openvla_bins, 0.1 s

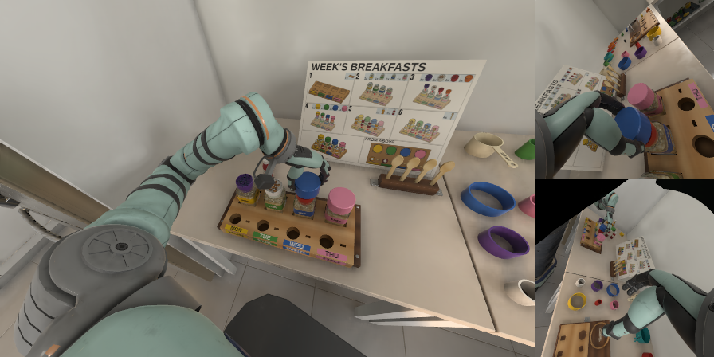R 633 55 -24, 12 62 77, -56 -60 57, 64, tips 12 1 105, 18 78 105, 4 78 105. L 89 12 406, 12 62 77, -97 25 -5, 52, tips 13 -7 104, 18 -72 105, 4 -72 105. Base. Head 33 40. Camera 1278, -12 -62 -77

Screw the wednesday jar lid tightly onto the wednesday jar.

128 128 128 128 128 128 203 128 128 128 128 128 128 128 128 128 128 129 129 128 128 128 117 128 128 128 128 128 128 128 128 128 128 128 128 128 128
